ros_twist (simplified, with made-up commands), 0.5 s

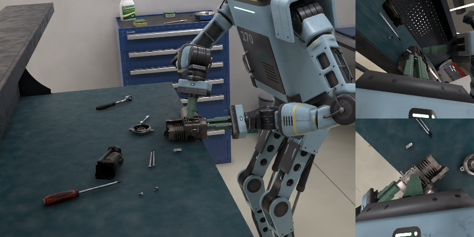R 411 125 91, 31 30 -90, 72 -70 2, 0. L 353 162 61, 97 -24 0, -18 -74 65, 9. Base. Camera 959 1721 697, -28 -90 -34, -95 32 -5

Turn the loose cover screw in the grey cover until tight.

right_twist: {linear: {x: 0.000, y: 0.000, z: 0.000}, angular: {x: 0.00, y: 0.00, z: 0.00}}
right_gripper: {position: 0.000}
left_twist: {linear: {x: -0.001, y: -0.002, z: 0.000}, angular: {x: 2.13, y: -0.51, z: -0.01}}
left_gripper: {position: 0.000}
cmd_vel: {linear: {x: 0.000, y: 0.000}, angular: {z: 0.000}}
